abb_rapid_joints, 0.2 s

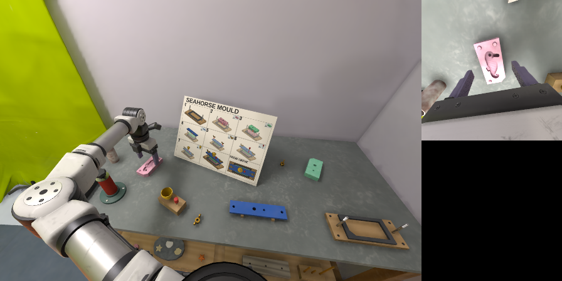R joints -77 92 96 75 87 86 17, 707 397 60, -1 1 -100, -25 -97 -1, 84. Torso joints 601. Base. Camera 253 17 621, 74 15 -66, 20 -98 0
MoveAbsJ [-77.5,92.1,95.5,75.0,87.0,85.7,17.0], vmax, fine, tool0;
g_MoveTo 84.1;
Set_torso [601.0];
Set_base [0.0,0.0,0.0];

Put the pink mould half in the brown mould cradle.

MoveAbsJ [-77.7,91.0,96.4,75.1,87.8,84.6,17.0], vmax, fine, tool0;
Set_base [0.0,0.1,0.0];
